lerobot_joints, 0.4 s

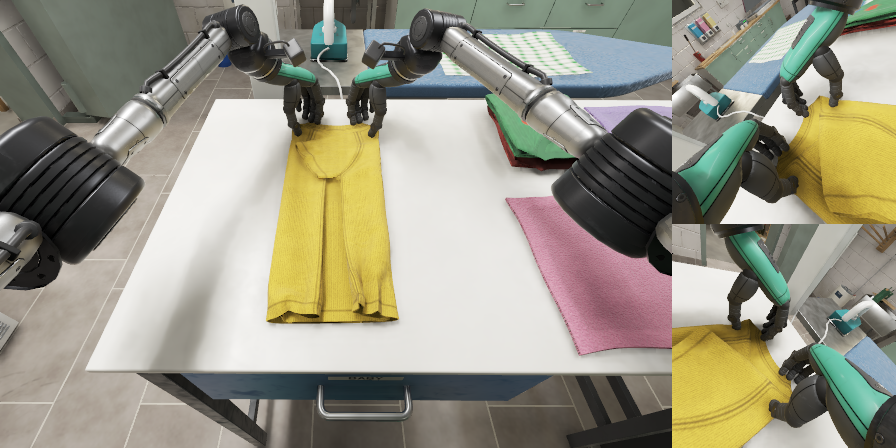R joints 85 11 -65 38 79 -59 -13, 712 -57 917, -7 10 -99, 83 56 0, 38, tips 15 20 124, 21 73 125, 4 74 125, -13 74 122, -28 76 109. L joints 82 6 -47 33 65 -64 -19, 715 59 918, -8 -10 -99, -81 59 1, 38, tips 14 -20 124, 21 -73 125, 4 -74 125, -12 -74 122, -28 -76 110. Torso joints 235. Base. Head 0 42. Camera 140 0 1282, 65 0 -76, 0 -100 0
{"right_j1.pos": 85.3, "right_j2.pos": 11.3, "right_j3.pos": -65.2, "right_j4.pos": 37.9, "right_j5.pos": 79.2, "right_j6.pos": -58.7, "right_j7.pos": -12.6, "right_grip.pos": 40, "right_thumb_x.pos": 15.3, "right_thumb_y.pos": 20.1, "right_thumb_z.pos": 124.1, "right_index_x.pos": 21.0, "right_index_y.pos": 73.3, "right_index_z.pos": 125.2, "right_middle_x.pos": 4.0, "right_middle_y.pos": 73.8, "right_middle_z.pos": 125.0, "right_ring_x.pos": -12.6, "right_ring_y.pos": 74.4, "right_ring_z.pos": 122.0, "right_little_x.pos": -28.0, "right_little_y.pos": 75.9, "right_little_z.pos": 109.5, "left_j1.pos": 82.1, "left_j2.pos": 6.1, "left_j3.pos": -47.3, "left_j4.pos": 32.6, "left_j5.pos": 65.1, "left_j6.pos": -63.7, "left_j7.pos": -18.9, "left_grip.pos": 40, "left_thumb_x.pos": 14.3, "left_thumb_y.pos": -20.2, "left_thumb_z.pos": 124.3, "left_index_x.pos": 21.5, "left_index_y.pos": -73.4, "left_index_z.pos": 125.2, "left_middle_x.pos": 4.0, "left_middle_y.pos": -73.9, "left_middle_z.pos": 125.2, "left_ring_x.pos": -12.3, "left_ring_y.pos": -74.2, "left_ring_z.pos": 121.6, "left_little_x.pos": -27.8, "left_little_y.pos": -75.8, "left_little_z.pos": 109.5, "t1.pos": 234.8, "forward.pos": 0.0, "left.pos": 0.0, "turn_left.pos": 0.0, "pan.pos": -0.1, "tilt.pos": 42.0}

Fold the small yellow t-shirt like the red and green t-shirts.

{"right_j1.pos": 85.3, "right_j2.pos": 10.9, "right_j3.pos": -65.2, "right_j4.pos": 37.1, "right_j5.pos": 79.3, "right_j6.pos": -58.6, "right_j7.pos": -13.1, "right_grip.pos": 13, "right_thumb_x.pos": 16.8, "right_thumb_y.pos": 42.2, "right_thumb_z.pos": 119.2, "right_index_x.pos": 20.9, "right_index_y.pos": 61.7, "right_index_z.pos": 123.2, "right_middle_x.pos": 4.0, "right_middle_y.pos": 67.6, "right_middle_z.pos": 123.9, "right_ring_x.pos": -12.6, "right_ring_y.pos": 68.4, "right_ring_z.pos": 122.0, "right_little_x.pos": -28.0, "right_little_y.pos": 70.9, "right_little_z.pos": 109.5, "left_j1.pos": 82.0, "left_j2.pos": 5.8, "left_j3.pos": -47.2, "left_j4.pos": 31.8, "left_j5.pos": 65.2, "left_j6.pos": -63.4, "left_j7.pos": -19.4, "left_grip.pos": 15, "left_thumb_x.pos": 16.4, "left_thumb_y.pos": -40.7, "left_thumb_z.pos": 119.2, "left_index_x.pos": 20.5, "left_index_y.pos": -63.5, "left_index_z.pos": 123.1, "left_middle_x.pos": 4.0, "left_middle_y.pos": -67.8, "left_middle_z.pos": 123.7, "left_ring_x.pos": -12.3, "left_ring_y.pos": -68.2, "left_ring_z.pos": 121.6, "left_little_x.pos": -27.8, "left_little_y.pos": -70.8, "left_little_z.pos": 109.5, "t1.pos": 234.3, "forward.pos": 0.0, "left.pos": 0.0, "turn_left.pos": 0.0, "pan.pos": -0.1, "tilt.pos": 42.0}
